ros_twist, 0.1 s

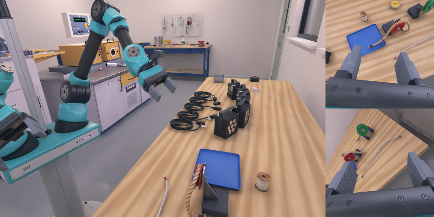R 564 -251 1087, 87 1 -49, -26 -84 -48, 94. L 677 185 1117, 80 -9 -60, -25 -95 -19, 64. Camera 1064 -360 1329, -55 74 -38, 81 58 -4

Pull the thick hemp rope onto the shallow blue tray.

right_twist: {linear: {x: 0.000, y: 0.000, z: 0.000}, angular: {x: 0.00, y: 0.00, z: 0.00}}
right_gripper: {position: 0.094}
left_twist: {linear: {x: 0.117, y: -0.058, z: -0.199}, angular: {x: 0.23, y: 0.14, z: -0.24}}
left_gripper: {position: 0.059}
